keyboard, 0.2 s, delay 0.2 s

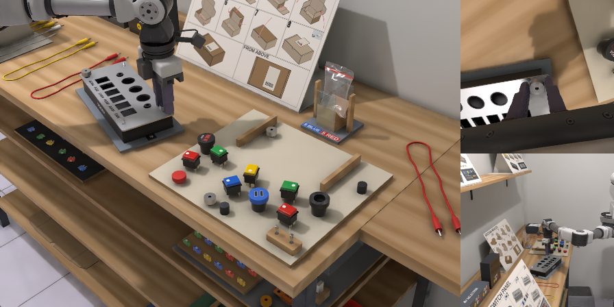R -166 670 1080, -1 100 0, 53 0 -85, 27. Base. Camera 736, -2 60 80, 100 4 0

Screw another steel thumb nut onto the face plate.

> r5 s1 z7
